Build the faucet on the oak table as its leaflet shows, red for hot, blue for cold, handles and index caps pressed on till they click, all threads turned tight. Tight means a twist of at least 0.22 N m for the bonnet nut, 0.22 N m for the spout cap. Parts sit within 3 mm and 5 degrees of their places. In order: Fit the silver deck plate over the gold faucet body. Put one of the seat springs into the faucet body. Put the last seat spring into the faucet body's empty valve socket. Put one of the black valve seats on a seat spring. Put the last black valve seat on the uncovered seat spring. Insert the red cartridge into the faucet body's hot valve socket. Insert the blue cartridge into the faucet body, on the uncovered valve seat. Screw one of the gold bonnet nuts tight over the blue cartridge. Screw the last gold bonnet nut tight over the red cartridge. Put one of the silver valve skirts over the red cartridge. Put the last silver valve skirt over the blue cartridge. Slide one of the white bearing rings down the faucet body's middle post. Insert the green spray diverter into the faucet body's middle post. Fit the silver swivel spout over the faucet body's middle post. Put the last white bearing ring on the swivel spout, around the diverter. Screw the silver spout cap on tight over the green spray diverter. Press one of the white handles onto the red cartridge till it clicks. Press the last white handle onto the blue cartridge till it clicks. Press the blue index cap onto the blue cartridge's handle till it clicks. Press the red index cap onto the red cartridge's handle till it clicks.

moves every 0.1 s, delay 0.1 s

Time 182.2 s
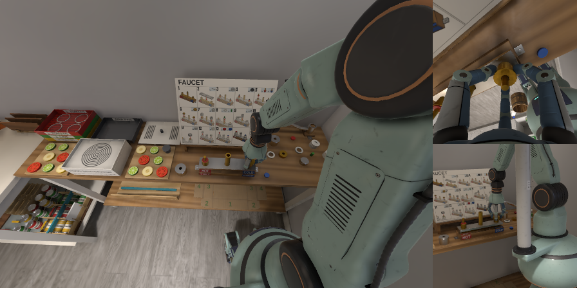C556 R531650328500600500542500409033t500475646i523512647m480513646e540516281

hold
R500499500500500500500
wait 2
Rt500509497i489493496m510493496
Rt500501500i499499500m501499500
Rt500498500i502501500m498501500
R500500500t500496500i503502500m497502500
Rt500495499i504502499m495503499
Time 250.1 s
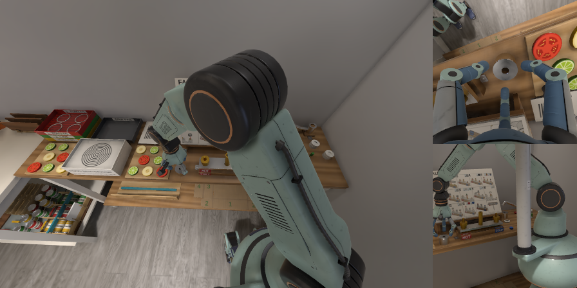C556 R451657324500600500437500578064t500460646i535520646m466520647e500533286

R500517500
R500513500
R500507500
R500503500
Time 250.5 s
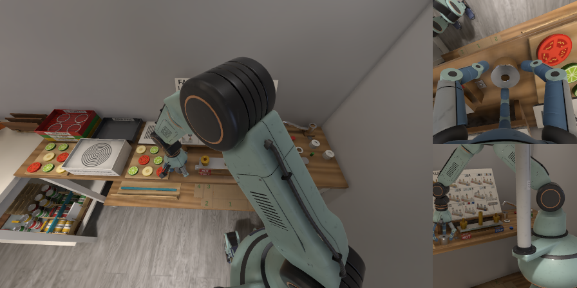C556 R451663324500600500437500578064t500460646i535520646m466520647e498536288

hold
hold
Rt500505500i496498500m504497500
hold
Ri496498500m504497500
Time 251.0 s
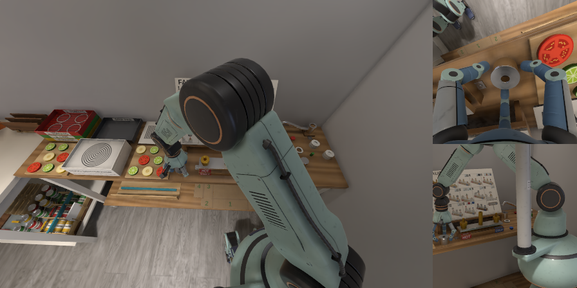C556 R451663324500600500437500578060t500463646i533519646m467519647e498537289

Rt500504500i496498500m505498500
Rt500504500i496498500m505498500
Rt500504500i496498500m505498500
Rt500504500i496498500m502499500
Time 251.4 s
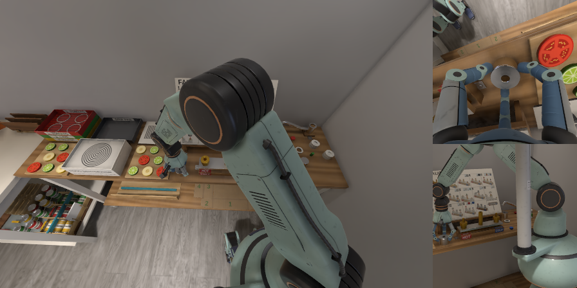C556 R451663324500600500437500578049t500468647i529517647m472516647e498537289

Rt500503499i496498499m504497498
Rt500508498i490494497m511493496
Rt500512496i484490494m517490493
Rt500513495i484490493m517490493
R500498500
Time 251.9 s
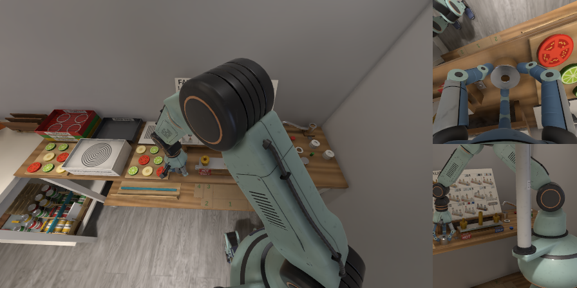C556 R451663324500600500437500578046t500469646i528516646m474515646e498537289

R500494500
R502487501t500512496
R506479502m516491494
R512469505
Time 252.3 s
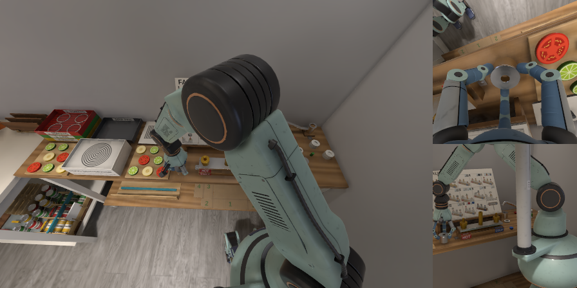C556 R451659324499600500437500578046t500469646i527516646m474515646e499535288

R517462508
R523460510
R527460512
R531466513
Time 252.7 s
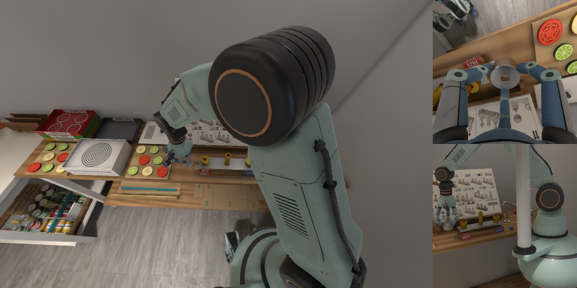C556 R460643328499600500437499578046t500469646i527516646m474515646e508526284

R535473513500499499500
R537483510
R536492508500499500500
R528499505500499500500
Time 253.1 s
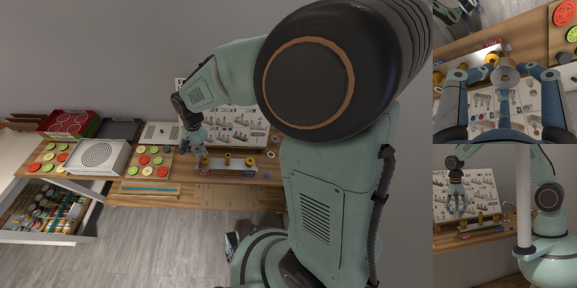C556 R475633333499600500436500577046t500469646i527516646m474515646e519519280

R518501503500499499500
R508501501
hold
hold
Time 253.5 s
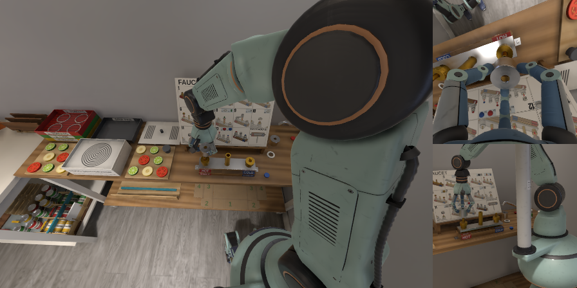C556 R482633334500600500435500576046t500469646i527516646m474515646e523518279

R499501495
R497501489
R497501489500499501500
R497502491
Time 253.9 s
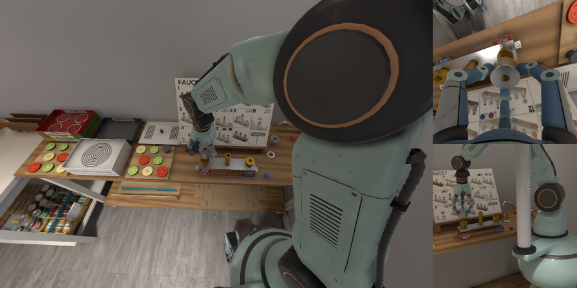C556 R481633331500600500435500576046t500469646i527516646m474515646e523517278

R498510495500500500500
R499517498
R500520500
R500518500
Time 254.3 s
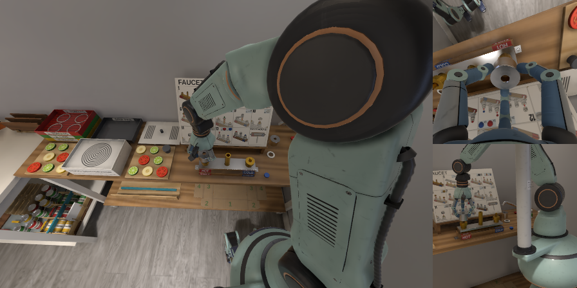C556 R480638329499600500435499576046t500469646i527516646m474515646e522518279

R501514500
R500510500
R500508499
R500506500
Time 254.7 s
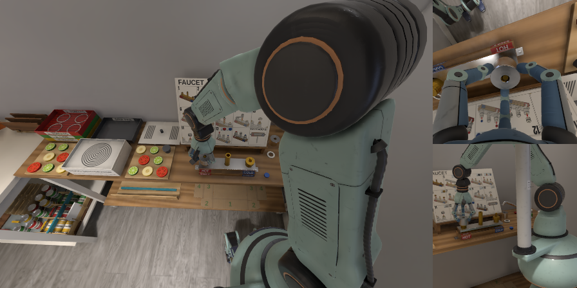C556 R480644329499600500435500576046t500469646i527516646m474515646e520520282

R500503500
R500501500
hold
hold
R500508500
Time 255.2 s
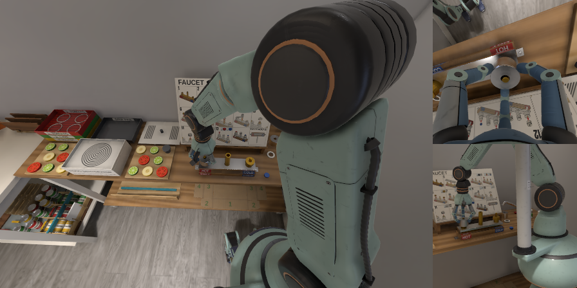C556 R480646329499600500435499576046t500469646i527516646m474515646e519521283

R500515500
R500512500
hold
hold
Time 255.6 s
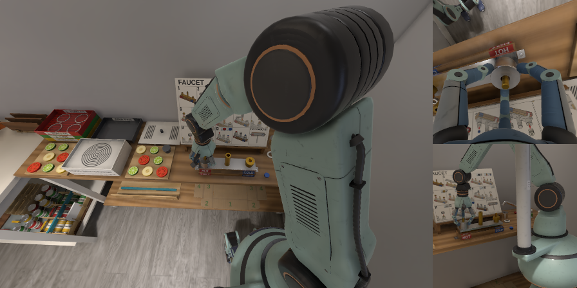C556 R480650329499600500435499576046t500469646i527516646m474515646e518522285

Rt500509497i488493496m512494496
Rt500503499i496497499m504498499
Rt500499500i501500500m499500500
Rt500497500i503501500m497501500
Rt500495500i504502500m496502500
Rt500492500i506504500m492505500
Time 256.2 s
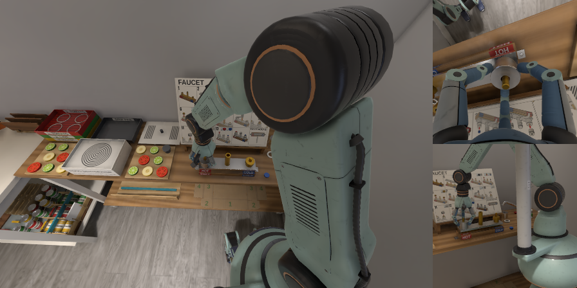C556 R480650329499600500435499576050t500467646i529517646m472516646e518523285

Rt500494500i504503500m494504500
hold
hold
R500499500
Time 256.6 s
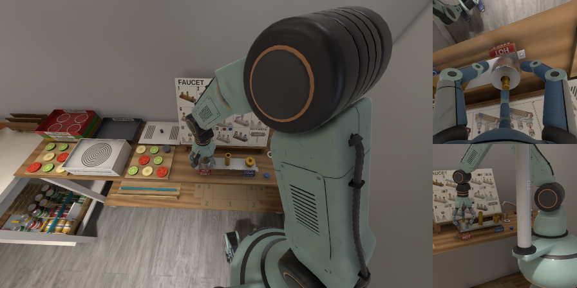C556 R481650329499600500435499576064t500460646i534520646m465520646e518523285

R500498500
R500495500
R500490500
R503482499
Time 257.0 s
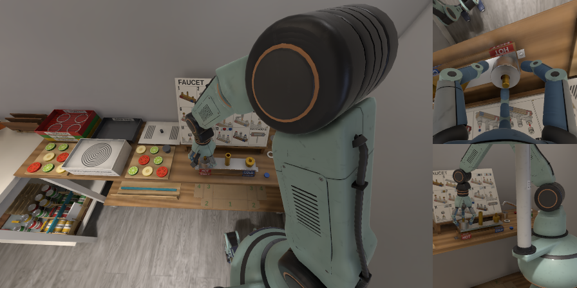C556 R481648329499600500435499576064t500460646i534520646m465520646e518522284

R508474497500499500500
R517471493500496501500
R527470490500494501500
R536471487500493500500
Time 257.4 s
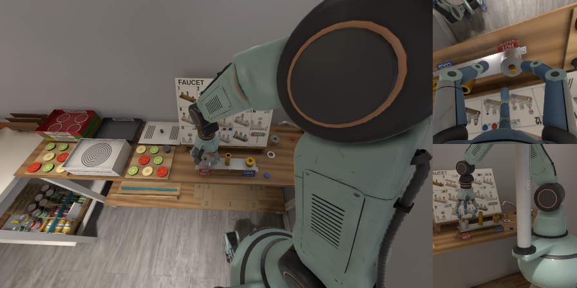C556 R486637327498600501432498573064t500460646i534520646m465520646e524517278

R541474485500492500500
R544479486500492501500
R547484489500492501500
R549492494499493500500
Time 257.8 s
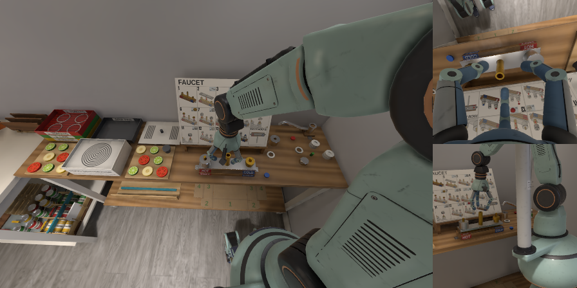C556 R504627321496600501424497565064t500460646i534520646m465520646e537509264

R550500499499493500500
R551507503500493500500
R552510505500494499500
R553511506500494499500
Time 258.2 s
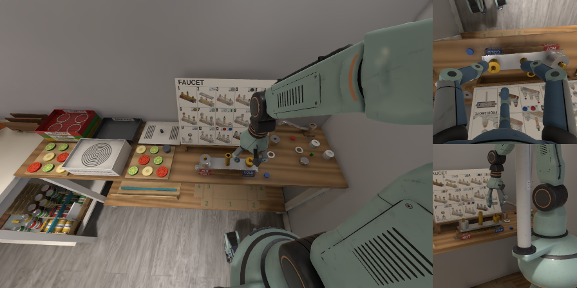C556 R526627321495600500417496556064t500460646i534520646m465520646e543507258

R553511505500494500500
R554511505500494500500
R552512506501495500500
R548513511501494500500
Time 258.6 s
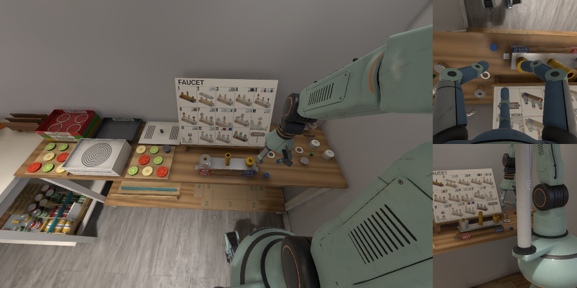C556 R549632323494600500413495549064t500460646i534520646m465520646e546508262

R543515516500494499500
R533518526500494499500
R523520536501494499500
R516523544501494500500
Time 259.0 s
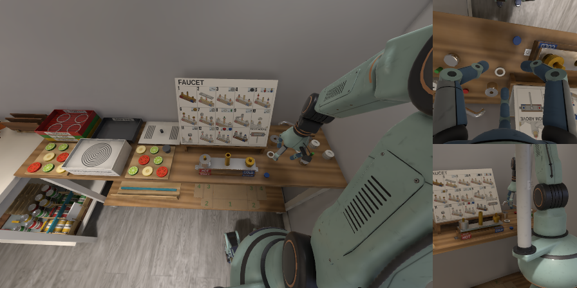C556 R565638332494600500409494540064t500460646i534520646m465520646e551512273

R511524547501494500500
R509524548501494500500
R508524547501494500500
R508523545501494500500
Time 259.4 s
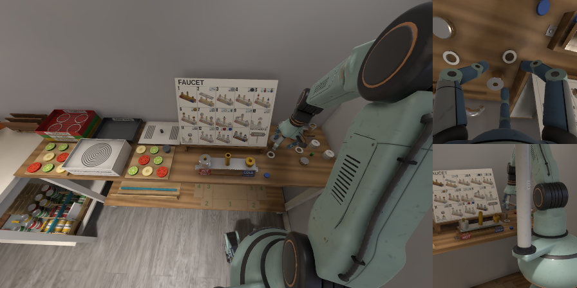C556 R570648352493600499405494532064t500460646i534520646m465520646e557523292

R507521541501495500500
R505515530501497500500
R503510518501498500500
R501504508
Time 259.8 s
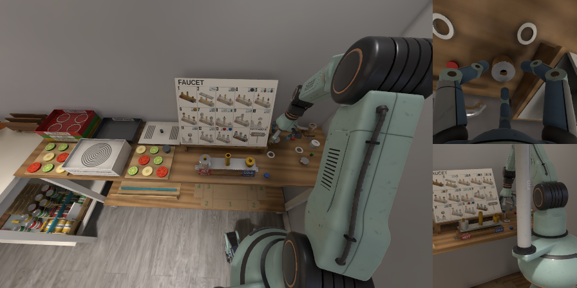C556 R573656367493600499403493525064t500460646i534520646m465520646e560535305

R500501503
hold
hold
R500505499
R500509499
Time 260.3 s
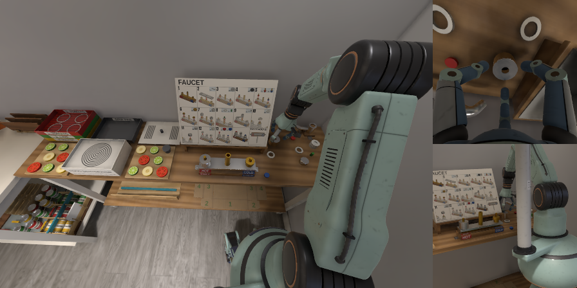C556 R573656369493600500403493525064t500460646i534520646m465520646e560537306

R499513499
R499515499501499500500
R499513500
R499507500500500500500
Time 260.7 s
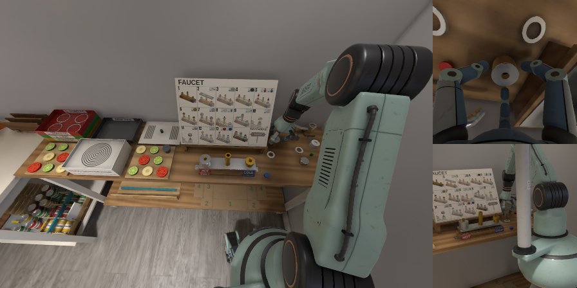C556 R573662368493600500403493524064t500460646i534520646m465520646e561539308

R500503500
R500501500
hold
hold
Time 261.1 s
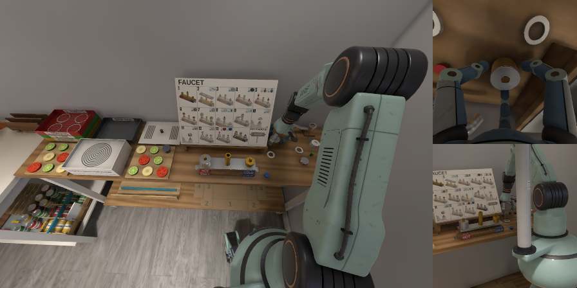C556 R573664368493600500403493524064t500460646i534520646m465520646e561540309

Rt500504500i496498500m504498500
hold
Rt500504500m504498500
Rt500504500i497498500m504498500
Rt500504500i497498500m504497500
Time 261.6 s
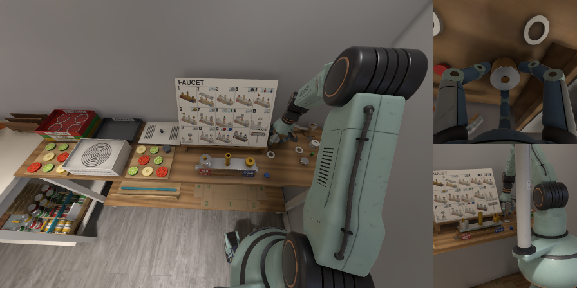C556 R573664368493600500403493524056t500464646i531518646m469518646e561540309

Rt500504500i497498500m504497500
Rt500504500i497498500m504498500
Rt500499500i497498500m500501500
Rt500503499i495497499m506497498
Rt500509497i489493496m512492495
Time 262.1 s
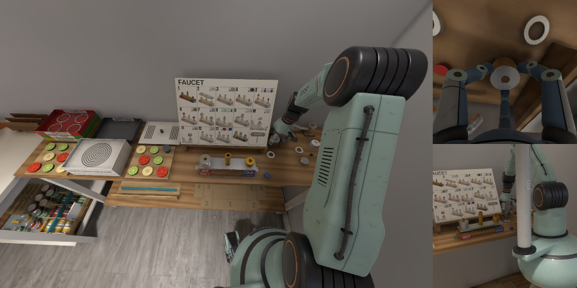C556 R573664368493600500403493524049t500468646i528517646m472517647e561540309

Rt500514496i484491494m517489493
R500498500t500513496
R500494500m515491494
R500488498
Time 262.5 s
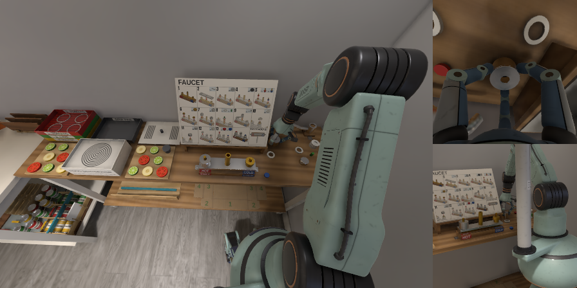C556 R572664368493600500403493524046t500469646i527516646m473515646e561540309

R500482494
R499476485
R496473474
R493473464500501500500
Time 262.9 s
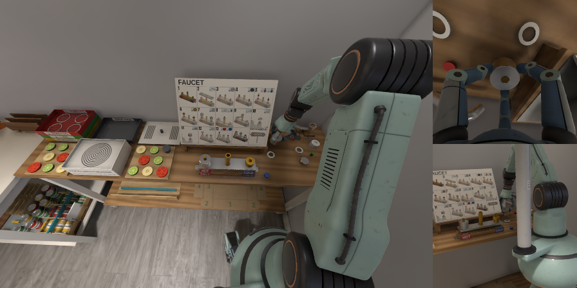C556 R572656365493600500403493524046t500469646i527516646m473515646e560534304

R492473457
R492473455
R490474455
R487476458499501500500
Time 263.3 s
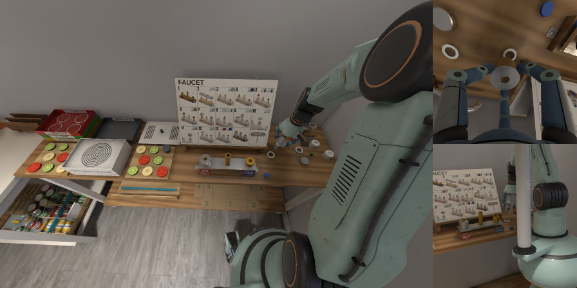C556 R569644348493600501403493525046t500469646i527516646m473515646e556521289

R482478463
R472481473499501500500
R462486484499502501500
R455490494499502501500
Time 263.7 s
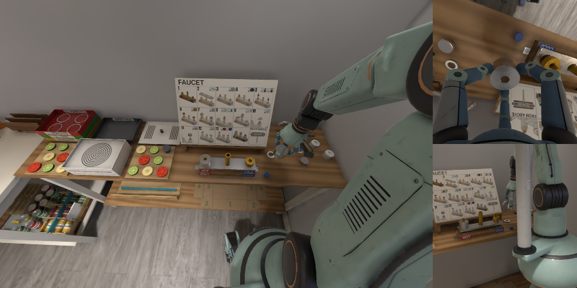C556 R561635332493600501404493527046t500469646i527516646m473515646e550511272

R450494500
R451498503
R457501505
R469502506500499501500
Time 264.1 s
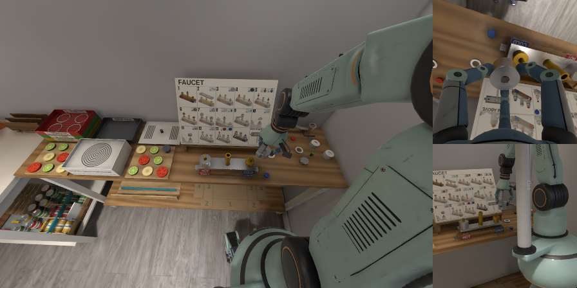C556 R541632331493600501404493528046t500469646i527516646m473515646e545510267

R481503505
R491502503500499500500
hold
hold
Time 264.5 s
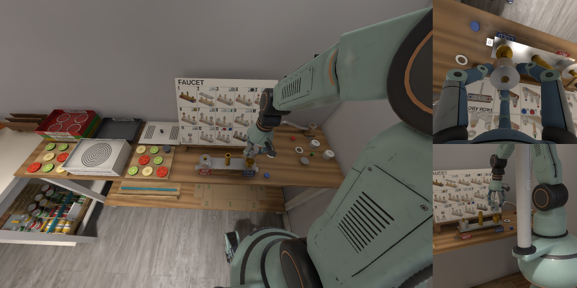C556 R531633332493600501404493527046t500469646i527516646m473515646e543510270

R500500500500500501500
hold
hold
R501501495
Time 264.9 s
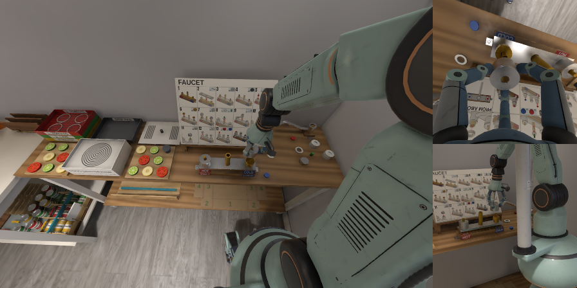C556 R531633332493600501404493527046t500469646i527516646m473515646e543511270

R501502490499500500500
R501502489
R501503492499500499500i485490494m514490495
R501509495
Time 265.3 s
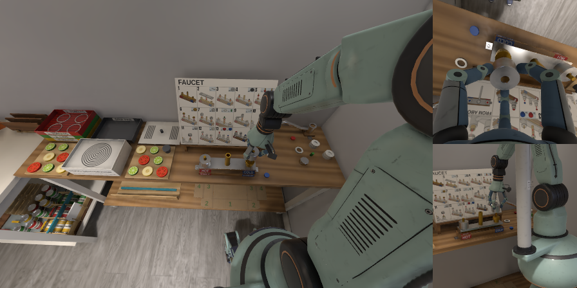C556 R531634329493600500404493527046t500469646i527516646m473515646e543510268

R500517498
R500520500
R500518500
R500514500
